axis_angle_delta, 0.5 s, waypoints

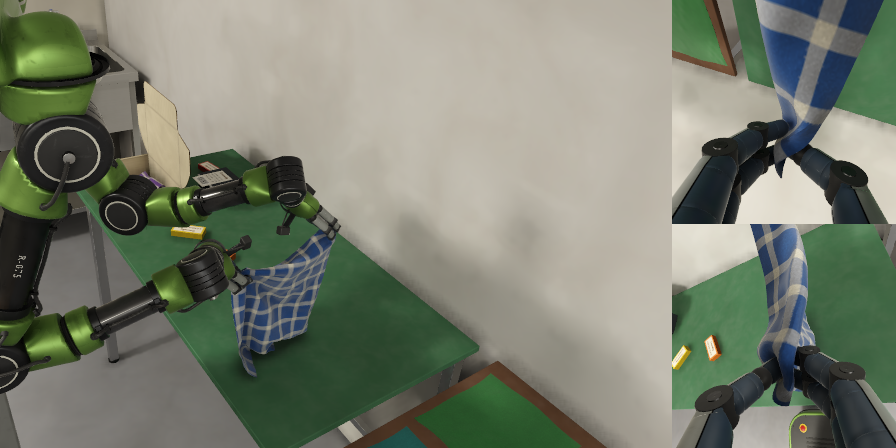R 410 -122 284, 63 27 -72, 2 -94 -34, 0, tips 0 -5 145, 12 4 147, -12 5 146. L 644 -115 328, 66 -17 -73, -3 97 -25, 0, tips 0 2 145, 12 -5 147, -12 -3 147. Base. Camera -82 -1055 1071, 53 67 -52, 81 -57 9

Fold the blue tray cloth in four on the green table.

right position: -0.2 0.0 0.2; rotation: 0.03 0.94 0.35 1.6; thumb: 0.0 2.8 -1.9; index: 0.0 -2.4 -1.4; middle: 0.0 -2.2 -1.2
left position: 0.0 -0.1 -0.2; rotation: 0.36 0.65 -0.67 1.2; thumb: 0.0 -2.8 -2.0; index: 0.0 2.5 -1.3; middle: 0.0 2.3 -1.4
base: 0.0 0.0 0.0
